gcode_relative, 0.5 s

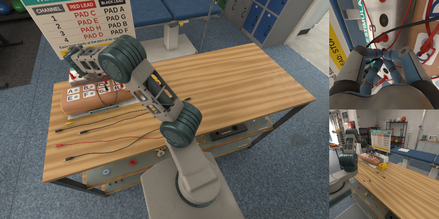R 735 306 951, 63 5 -77, -54 74 -40, 12, tips 0 -18 157, 12 0 155, 0 13 155, -16 0 156. Base. Head -18 56. Camera 8 141 1526, 53 -17 -83, -31 -95 0

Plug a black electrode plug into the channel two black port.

G91 G1 X2.0 Y1.8 Z-2.7 A0.0 B0.0 C0.0 S0.0
M100 (thumb) 0.0 1.3 -0.8
M100 (index) -1.2 0.0 -0.8
M100 (ring) 1.2 0.0 -0.3
